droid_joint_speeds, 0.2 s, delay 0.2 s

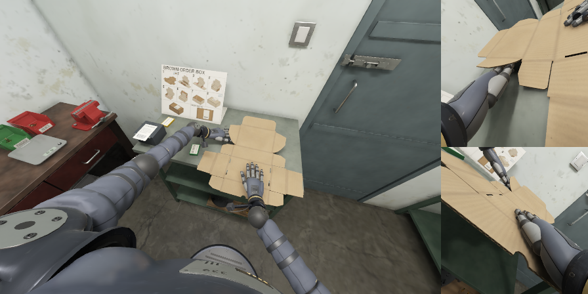R joints -1 13 -44 98 -43 -42 61, 476 -30 785, 45 7 -89, 88 13 45, 31, tips 54 104 74, 27 145 95, 5 155 100, -17 146 96, -40 123 85. L joints 46 21 -43 44 91 -45 -67, 680 157 815, 15 -20 -97, -58 77 -25, 30, tips 54 -104 75, 27 -143 97, 4 -153 102, -18 -145 97, -39 -121 88. Torso joints 766. Base. Head 15 50. Camera 124 20 1474, 62 17 -77, 26 -97 0

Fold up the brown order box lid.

[0.00, 0.00, 0.00, 0.00, 0.00, 0.00, 0.00, 0.70, 0.007, -0.004, 0.001, 0.000, 0.000, 0.000, 0.000, 0.000, 0.000, 0.000, 0.000, 0.000, 0.000, 0.000, 0.000, 0.21, 0.11, -0.05, 0.14, 0.02, -0.53, -0.08, 0.69, -0.007, -0.002, -0.001, 0.000, 0.000, 0.000, 0.000, 0.000, 0.000, 0.000, 0.000, 0.000, 0.000, 0.000, 0.000, 0.000, 0.000, 0.000, 0.00, 0.00, 0.00]
